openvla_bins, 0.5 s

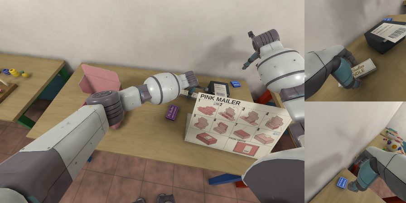R 639 -225 840, -2 41 91, 99 -12 8, 75, tips 22 10 153, 30 106 155, 6 106 155. L 268 -61 936, 6 60 80, -35 76 -55, 65, tips 21 -16 153, 30 -101 155, 5 -101 154. Base. Head -9 54. Camera 1531, 0 -58 -81

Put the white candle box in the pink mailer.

128 128 128 128 128 128 162 128 128 128 128 128 128 128 128 128 128 131 132 128 128 128 128 128 125 128 128 131 128 128 130 128 128 128 128 128 128
